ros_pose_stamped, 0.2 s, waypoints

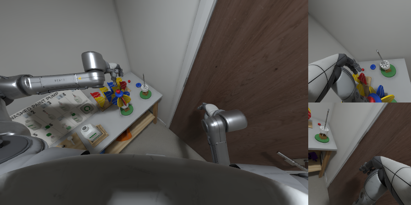R 410 -264 1020, 0 0 -100, 100 0 0, 104, tips 9 -10 133, 25 112 135, 7 113 135, -11 113 131. L 581 270 1122, 0 0 -100, -100 1 0, 75, tips 11 -6 134, 25 -96 136, 7 -96 136, -11 -43 71. Base. Head 5 57. Camera 124 7 1599, 54 4 -84, 8 -100 0
right_pose: {position: {x: 0.4096, y: -0.2637, z: 1.0200}, orientation: {x: -0.707, y: -0.707, z: 0.001, w: 0.000}}
right_gripper: {position: 0.1037}
right_thumb: {thumb_x: 0.0088, thumb_y: -0.0100, thumb_z: 0.1331}
right_index: {index_x: 0.0249, index_y: 0.1122, index_z: 0.1349}
right_middle: {middle_x: 0.0065, middle_y: 0.1127, middle_z: 0.1353}
right_ring: {ring_x: -0.0114, ring_y: 0.1131, ring_z: 0.1313}
left_pose: {position: {x: 0.5814, y: 0.2699, z: 1.1220}, orientation: {x: 0.705, y: -0.709, z: 0.002, w: 0.001}}
left_gripper: {position: 0.0746}
left_thumb: {thumb_x: 0.0112, thumb_y: -0.0056, thumb_z: 0.1339}
left_index: {index_x: 0.0252, index_y: -0.0963, index_z: 0.1357}
left_middle: {middle_x: 0.0073, middle_y: -0.0965, middle_z: 0.1355}
left_ring: {ring_x: -0.0110, ring_y: -0.0434, ring_z: 0.0711}
base: {forward: 0.0000, left: 0.0000, turn_left: 0.000}
head: {pan: 0.079, tilt: 1.001}

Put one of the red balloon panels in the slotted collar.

right_pose: {position: {x: 0.4091, y: -0.2654, z: 1.0197}, orientation: {x: -0.707, y: -0.707, z: 0.001, w: 0.001}}
left_pose: {position: {x: 0.5811, y: 0.2682, z: 1.1227}, orientation: {x: 0.705, y: -0.709, z: 0.002, w: 0.001}}
left_thumb: {thumb_x: 0.0111, thumb_y: -0.0056, thumb_z: 0.1338}
left_middle: {middle_x: 0.0072, middle_y: -0.0966, middle_z: 0.1356}
left_ring: {ring_x: -0.0110, ring_y: -0.0437, ring_z: 0.0704}
base: {forward: -0.0001, left: 0.0087, turn_left: -0.028}
